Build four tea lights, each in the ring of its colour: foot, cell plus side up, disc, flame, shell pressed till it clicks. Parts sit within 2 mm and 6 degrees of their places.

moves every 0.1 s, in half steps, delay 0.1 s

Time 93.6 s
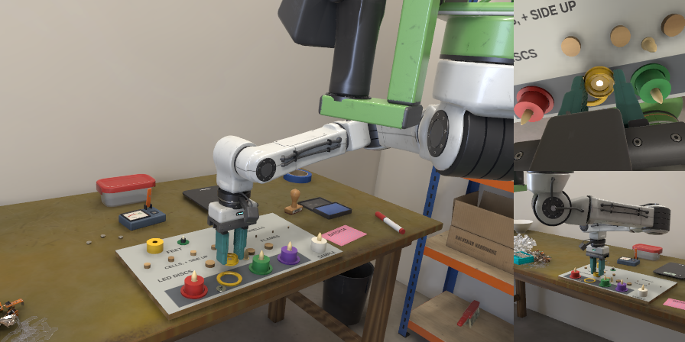C517 R493615447500600500583500556033e572541478

R500514478500512500500
hold
hold
hold
R500498500
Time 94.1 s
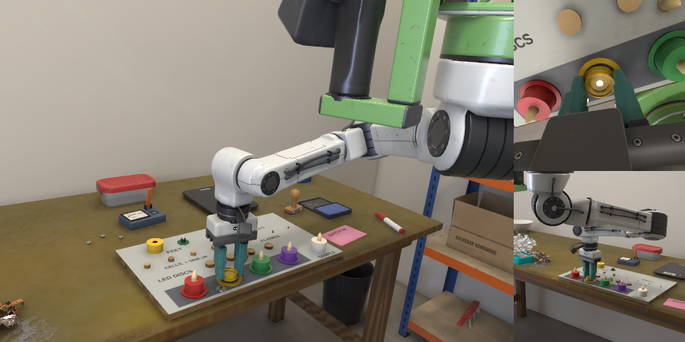C517 R493618441500600500588500547033e570545477

hold
R500498500
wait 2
R502504501
R502508501
R502508501
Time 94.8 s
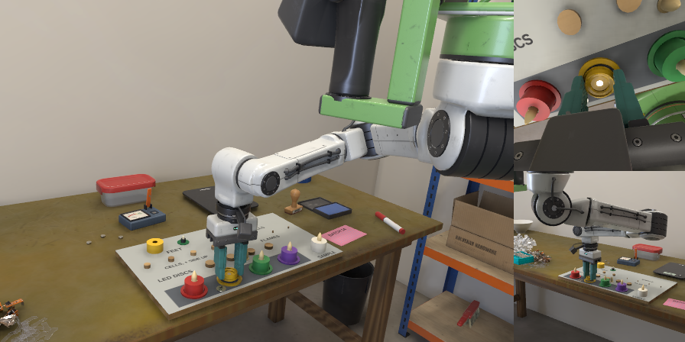C517 R493618441500600500588500547033e570545477

R503506499500502500510
R501504498500502500506
hold
R500500500
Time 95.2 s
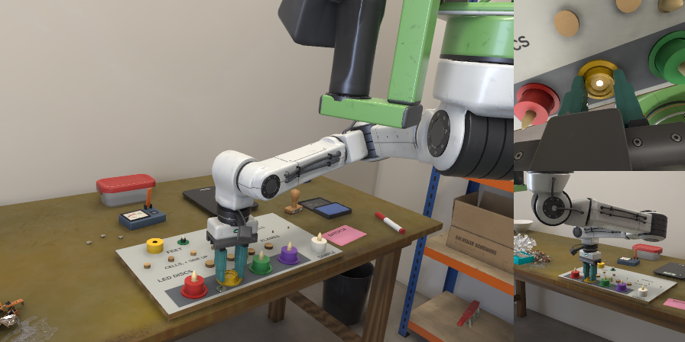C517 R493620441500600500589500546033e570546477

hold
hold
R500498500
R500490500
